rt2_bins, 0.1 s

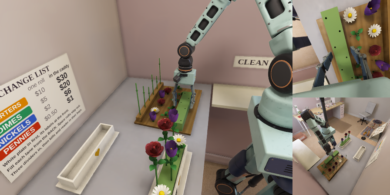R 364 -238 72, 0 8 -100, 100 -4 0, 72. Base. Camera 252 527 615, 32 -78 -54, -94 -33 -8

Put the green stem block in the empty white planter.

0 128 128 128 128 128 128 166 128 128 128
